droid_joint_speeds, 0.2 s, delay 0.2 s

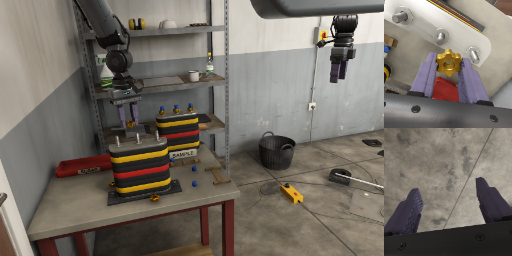R joints 98 60 -122 124 -67 -10 -71, 359 -300 348, 0 0 -100, 65 -76 0, 76. L joints 42 102 -88 117 -44 -10 129, 203 526 279, 0 -1 -100, -48 88 0, 33. Torso joints 695. Base. Camera -668 359 573, 93 -5 -36, -7 -100 -5

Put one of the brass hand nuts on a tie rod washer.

[0.00, 0.00, 0.00, 0.00, 0.00, 0.00, 0.00, 0.19, -0.03, -0.05, -0.06, -0.21, 0.07, 0.10, 0.14, 1.00, 0.000, 0.000, 0.000, 0.00]
